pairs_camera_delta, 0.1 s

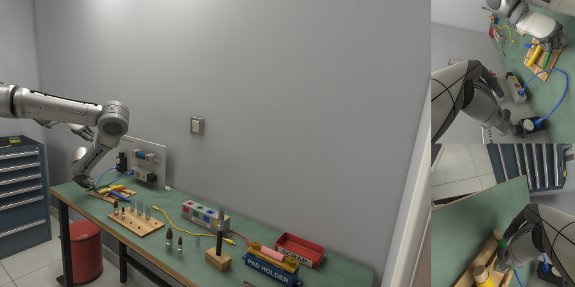R -609 229 1259, 37 72 59, -89 9 45, 2, tips 18 38 122, 19 63 123, 7 49 68, -11 47 60. L -679 -15 1364, 32 66 68, -82 -17 55, 13, tips 16 -29 122, 18 -71 123, 7 -47 80, -10 -44 71. Base. Camera 567, 6 -97 -22

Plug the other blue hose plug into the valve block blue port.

R: position x=+6 y=-2 z=+13 rotation rx=-1.5 ry=-0.2 rz=+0.5 grip=-2 thumb thumb_x=+1 thumb_y=+14 thumb_z=-5 index index_x=+2 index_y=-13 index_z=-6 middle middle_x=+0 middle_y=+0 middle_z=+0 ring ring_x=+0 ring_y=-1 ring_z=+0 | L: position x=+0 y=+0 z=+0 grip=+1 thumb thumb_x=+0 thumb_y=+0 thumb_z=+0 index index_x=+0 index_y=+0 index_z=+0 middle middle_x=+0 middle_y=-1 middle_z=+0 ring ring_x=+0 ring_y=+0 ring_z=-1
